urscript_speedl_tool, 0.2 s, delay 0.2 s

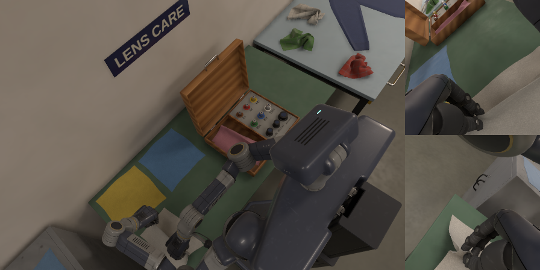R -208 1165 97, -1 100 0, -66 -1 -75, 0, tips 15 39 124, 24 51 125, 5 51 125, -10 43 56, -22 41 51. L -338 1165 218, 0 100 0, -66 0 -75, 0, tips 14 -38 126, 25 -51 126, 6 -51 127, -10 -43 56, -22 -42 51. Base. Camera 1224, -9 87 48, 99 11 0

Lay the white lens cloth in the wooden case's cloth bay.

speedl(in_tool([-0.002, 0.001, -0.018, 0.00, 0.00, 0.00]), a=5) # right
rq_move(255) # right
set_thumb([0.000, 0.000, 0.000]) # right
set_index([0.000, 0.000, 0.000]) # right
set_middle([0.000, 0.000, 0.000]) # right
set_ring([0.000, 0.000, 0.000]) # right
set_little([0.000, 0.000, 0.000]) # right
speedl(in_tool([0.001, 0.000, -0.016, 0.00, 0.00, 0.00]), a=5) # left
rq_move(255) # left
set_thumb([0.000, 0.000, 0.000]) # left
set_index([0.000, 0.000, 0.000]) # left
set_middle([0.000, 0.000, 0.000]) # left
set_ring([0.000, 0.000, 0.000]) # left
set_little([0.000, 0.000, 0.000]) # left
set_base([0.000, 0.000, 0.00])
